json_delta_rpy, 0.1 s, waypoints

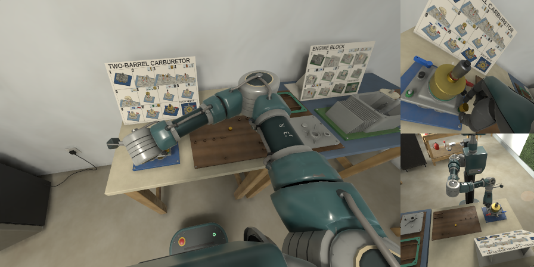R 432 71 78, 3 -4 -100, 97 -25 4, 12, tips 14 28 125, 17 63 126, 7 45 70, -10 41 63, -22 40 56. Base. Head -10 52. Camera 128 -14 542, 60 -11 -79, -17 -98 0

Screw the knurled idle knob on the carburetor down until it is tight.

{"arm": {"position": {"x": -0.1, "y": -0.2, "z": 0.6}, "grip": 0.05, "thumb": {"thumb_x": -12.8, "thumb_y": 5.1, "thumb_z": 0.0}, "index": {"index_x": 11.9, "index_y": -5.2, "index_z": 0.0}, "middle": {"middle_x": 0.0, "middle_y": -0.1, "middle_z": -0.8}, "ring": {"ring_x": 0.0, "ring_y": 0.0, "ring_z": 0.2}, "little": {"little_x": 0.3, "little_y": 0.0, "little_z": -0.4}}, "head": {"pan": 0.5, "tilt": -0.1}}
